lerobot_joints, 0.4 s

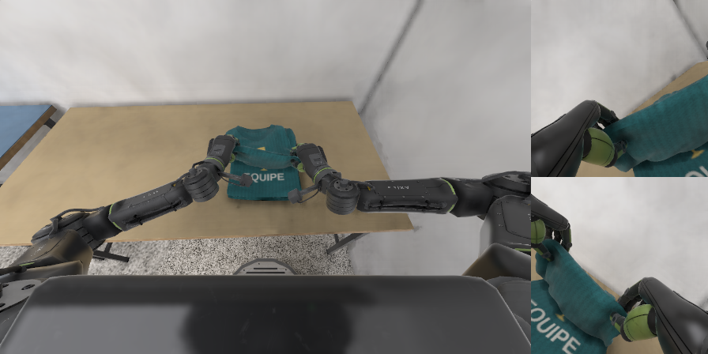R joints 63 52 -100 132 -18 -65 98, 453 -96 165, 52 22 -82, 81 19 56, 1, tips 21 46 121, 19 64 126, 4 59 125, -13 55 122, -27 57 109. L joints 34 42 -63 126 -15 -66 74, 492 103 162, 54 -12 -83, -83 9 -55, 6, tips 15 -41 122, 22 -62 126, 4 -63 126, -13 -59 123, -27 -58 109. Torso joints 473. Base. Head 0 57. Camera 92 0 628, 54 0 -84, 0 -100 0
{"right_j1.pos": 63.1, "right_j2.pos": 51.5, "right_j3.pos": -99.7, "right_j4.pos": 131.9, "right_j5.pos": -17.7, "right_j6.pos": -65.5, "right_j7.pos": 98.1, "right_grip.pos": 1, "right_thumb_x.pos": 21.0, "right_thumb_y.pos": 45.6, "right_thumb_z.pos": 121.2, "right_index_x.pos": 19.1, "right_index_y.pos": 63.5, "right_index_z.pos": 126.1, "right_middle_x.pos": 4.4, "right_middle_y.pos": 59.0, "right_middle_z.pos": 124.8, "right_ring_x.pos": -12.6, "right_ring_y.pos": 55.1, "right_ring_z.pos": 121.9, "right_little_x.pos": -27.4, "right_little_y.pos": 56.5, "right_little_z.pos": 109.1, "left_j1.pos": 34.3, "left_j2.pos": 42.4, "left_j3.pos": -63.1, "left_j4.pos": 125.6, "left_j5.pos": -14.6, "left_j6.pos": -66.3, "left_j7.pos": 73.5, "left_grip.pos": 6, "left_thumb_x.pos": 14.6, "left_thumb_y.pos": -41.2, "left_thumb_z.pos": 122.4, "left_index_x.pos": 21.6, "left_index_y.pos": -62.1, "left_index_z.pos": 125.8, "left_middle_x.pos": 4.5, "left_middle_y.pos": -62.6, "left_middle_z.pos": 125.6, "left_ring_x.pos": -12.9, "left_ring_y.pos": -59.1, "left_ring_z.pos": 122.6, "left_little_x.pos": -27.2, "left_little_y.pos": -57.7, "left_little_z.pos": 109.2, "t1.pos": 473.3, "forward.pos": 0.0, "left.pos": 0.0, "turn_left.pos": 0.0, "pan.pos": 0.0, "tilt.pos": 57.4}

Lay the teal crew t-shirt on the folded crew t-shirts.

{"right_j1.pos": 59.9, "right_j2.pos": 51.5, "right_j3.pos": -100.6, "right_j4.pos": 132.0, "right_j5.pos": -21.3, "right_j6.pos": -66.1, "right_j7.pos": 99.1, "right_grip.pos": 0, "right_thumb_x.pos": 18.2, "right_thumb_y.pos": 65.9, "right_thumb_z.pos": 110.5, "right_index_x.pos": 19.7, "right_index_y.pos": 42.9, "right_index_z.pos": 118.2, "right_middle_x.pos": 4.6, "right_middle_y.pos": 52.9, "right_middle_z.pos": 122.0, "right_ring_x.pos": -12.4, "right_ring_y.pos": 55.0, "right_ring_z.pos": 121.1, "right_little_x.pos": -27.3, "right_little_y.pos": 56.5, "right_little_z.pos": 109.1, "left_j1.pos": 31.7, "left_j2.pos": 42.6, "left_j3.pos": -63.8, "left_j4.pos": 126.0, "left_j5.pos": -17.2, "left_j6.pos": -66.1, "left_j7.pos": 74.7, "left_grip.pos": 0, "left_thumb_x.pos": 18.5, "left_thumb_y.pos": -64.9, "left_thumb_z.pos": 110.9, "left_index_x.pos": 20.2, "left_index_y.pos": -44.0, "left_index_z.pos": 118.8, "left_middle_x.pos": 4.6, "left_middle_y.pos": -53.5, "left_middle_z.pos": 121.5, "left_ring_x.pos": -12.4, "left_ring_y.pos": -55.4, "left_ring_z.pos": 121.4, "left_little_x.pos": -27.2, "left_little_y.pos": -57.7, "left_little_z.pos": 109.2, "t1.pos": 473.3, "forward.pos": 0.0, "left.pos": -0.1, "turn_left.pos": 0.0, "pan.pos": 0.0, "tilt.pos": 57.4}
